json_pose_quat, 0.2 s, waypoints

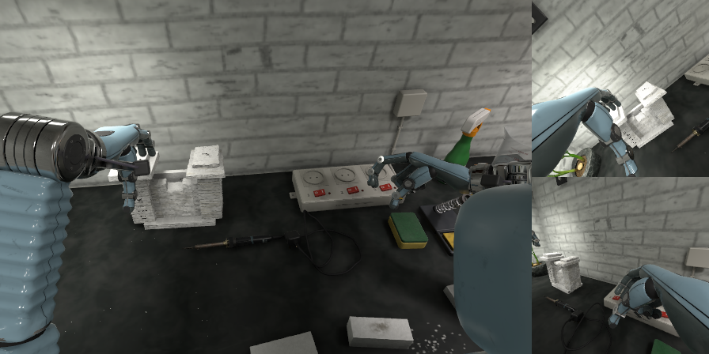R 545 -62 176, -14 63 -76, 96 29 7, 52, tips 16 55 128, 26 123 127, 7 123 127, -9 63 71, -21 61 63. L 543 431 268, 2 0 -100, -100 4 -2, 108, tips 16 -13 121, 25 -165 122, 6 -165 122, -11 -165 117, -28 -163 96. Camera 79 249 642, 76 -8 -65, -11 -99 0
{"right": {"position": [0.545, -0.062, 0.176], "rotation": [0.257, -0.552, -0.759, -0.231], "gripper": 0.052, "thumb": [0.016, 0.055, 0.128], "index": [0.026, 0.123, 0.127], "middle": [0.007, 0.123, 0.127], "ring": [-0.009, 0.063, 0.071], "little": [-0.021, 0.061, 0.063]}, "left": {"position": [0.543, 0.431, 0.268], "rotation": [0.005, -0.693, 0.721, -0.008], "gripper": 0.108, "thumb": [0.016, -0.013, 0.121], "index": [0.025, -0.165, 0.122], "middle": [0.006, -0.165, 0.122], "ring": [-0.011, -0.165, 0.117], "little": [-0.028, -0.163, 0.096]}}

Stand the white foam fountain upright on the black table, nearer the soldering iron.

{"right": {"position": [0.544, -0.061, 0.177], "rotation": [0.257, -0.548, -0.763, -0.229], "gripper": 0.051, "thumb": [0.016, 0.054, 0.128], "little": [-0.020, 0.061, 0.062]}, "left": {"position": [0.518, 0.449, 0.271], "rotation": [0.001, -0.694, 0.720, -0.001], "index": [0.025, -0.165, 0.121]}}
